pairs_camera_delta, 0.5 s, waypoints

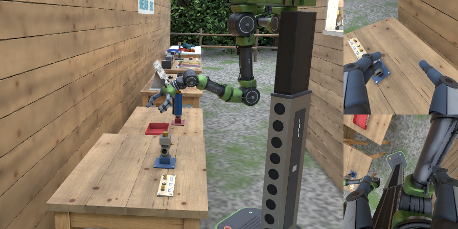R 556 -642 2216, -5 96 27, 86 -10 50, 126, tips 0 -75 146, 12 74 147, -12 74 147. L -84 -38 1787, -59 73 -35, -68 -21 71, 80, tips 0 49 145, 12 -48 147, -12 -48 146. Base. Camera 1544, 1 -96 -27

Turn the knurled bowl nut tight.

R: position x=+0 y=+0 z=+0 | L: position x=-3 y=+2 z=+9 rotation rx=-2.2 ry=+1.5 rz=+2.4 grip=+1 thumb thumb_x=+0 thumb_y=+0 thumb_z=+0 index index_x=+0 index_y=+0 index_z=+0 middle middle_x=+0 middle_y=+0 middle_z=+0 | base forward=+0 left=+0 turn_left=+0.0
